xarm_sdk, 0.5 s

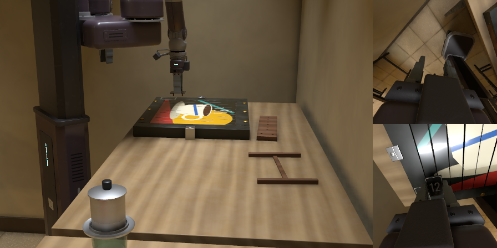R 372 99 84, 0 -2 -100, -65 -76 1, 39. L 195 382 186, 0 0 -100, 0 -100 0, 50. Base. Camera -650 -1472 456, 54 80 -26, 83 -56 0
right.set_servo_cartesian([372.4, 99.3, 84.3, 179.2, -0.5, -40.6])
right.set_gripper_position(350)
left.set_servo_cartesian([195.2, 382.5, 186.2, 179.9, -0.1, 0.1])
left.set_gripper_position(448)
base.move(0.0, 0.0, 0.0)

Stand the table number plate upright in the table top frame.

right.set_servo_cartesian([369.3, 167.2, 84.0, 179.7, -0.2, -39.7])
right.set_gripper_position(260)
left.set_servo_cartesian([195.3, 382.6, 186.0, 179.9, -0.1, 0.1])
base.move(0.2, 0.0, 0.0)
